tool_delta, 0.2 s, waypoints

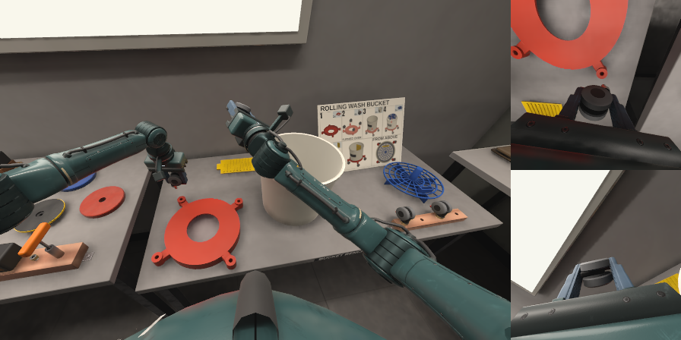R -43 228 496, -35 -8 93, 73 60 33, 47. L -278 479 480, 1 98 17, -100 0 3, 47. Base. Head 0 42. Camera 629, 0 67 74, 100 0 0

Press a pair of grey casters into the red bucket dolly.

R453483486491482496490 L500501501500500500490 B500500500 E500500
